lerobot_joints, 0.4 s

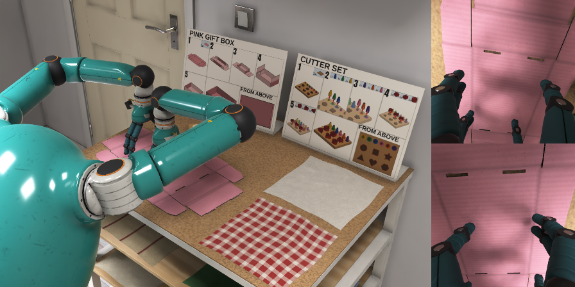R joints 124 57 -85 113 99 -82 -84, 457 -79 34, 1 -1 -100, -97 25 -1, 98, tips 0 -58 145, 12 57 147, -12 57 146. L joints 119 47 -73 98 -83 93 69, 497 40 56, -1 2 -100, 99 -15 -2, 126, tips 0 75 145, 12 -74 146, -12 -74 146. Torso joints 341. Base. Camera -514 -888 897, 71 46 -53, 55 -84 0
{"right_j1.pos": 124.5, "right_j2.pos": 57.4, "right_j3.pos": -85.0, "right_j4.pos": 113.2, "right_j5.pos": 98.6, "right_j6.pos": -81.6, "right_j7.pos": -83.7, "right_grip.pos": 78, "right_thumb_x.pos": 0.0, "right_thumb_y.pos": -58.1, "right_thumb_z.pos": 145.3, "right_index_x.pos": 11.5, "right_index_y.pos": 57.3, "right_index_z.pos": 146.6, "right_middle_x.pos": -11.5, "right_middle_y.pos": 57.1, "right_middle_z.pos": 146.4, "left_j1.pos": 119.3, "left_j2.pos": 47.2, "left_j3.pos": -73.1, "left_j4.pos": 97.9, "left_j5.pos": -83.4, "left_j6.pos": 93.3, "left_j7.pos": 68.7, "left_grip.pos": 100, "left_thumb_x.pos": 0.0, "left_thumb_y.pos": 74.7, "left_thumb_z.pos": 145.4, "left_index_x.pos": 11.5, "left_index_y.pos": -73.8, "left_index_z.pos": 146.5, "left_middle_x.pos": -11.5, "left_middle_y.pos": -73.9, "left_middle_z.pos": 146.4, "t1.pos": 341.5, "forward.pos": 0.0, "left.pos": 0.0, "turn_left.pos": 0.0}

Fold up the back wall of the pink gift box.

{"right_j1.pos": 124.3, "right_j2.pos": 57.6, "right_j3.pos": -85.3, "right_j4.pos": 112.4, "right_j5.pos": 99.3, "right_j6.pos": -81.5, "right_j7.pos": -84.8, "right_grip.pos": 79, "right_thumb_x.pos": 0.0, "right_thumb_y.pos": -59.0, "right_thumb_z.pos": 145.3, "right_index_x.pos": 11.5, "right_index_y.pos": 57.8, "right_index_z.pos": 146.5, "right_middle_x.pos": -11.5, "right_middle_y.pos": 58.4, "right_middle_z.pos": 146.3, "left_j1.pos": 119.2, "left_j2.pos": 47.3, "left_j3.pos": -73.1, "left_j4.pos": 98.0, "left_j5.pos": -83.4, "left_j6.pos": 93.2, "left_j7.pos": 70.6, "left_grip.pos": 100, "left_thumb_x.pos": 0.0, "left_thumb_y.pos": 74.5, "left_thumb_z.pos": 145.5, "left_index_x.pos": 11.5, "left_index_y.pos": -74.1, "left_index_z.pos": 146.6, "left_middle_x.pos": -11.5, "left_middle_y.pos": -73.7, "left_middle_z.pos": 146.5, "t1.pos": 341.9, "forward.pos": -0.1, "left.pos": -0.1, "turn_left.pos": 0.0}
